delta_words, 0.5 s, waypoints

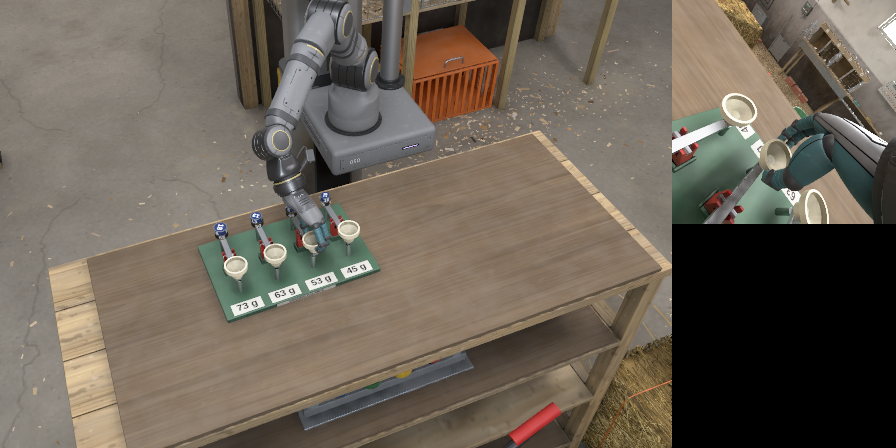R -52 1050 984, 2 100 0, 58 -2 -82, 38, tips 13 14 104, 21 65 105, 5 65 105. Base. Camera 1160, 0 72 70, 100 1 0

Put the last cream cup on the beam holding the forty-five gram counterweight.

R left 2 down 4 near 1 close 15t501510498i499495500m500496499 B500500500
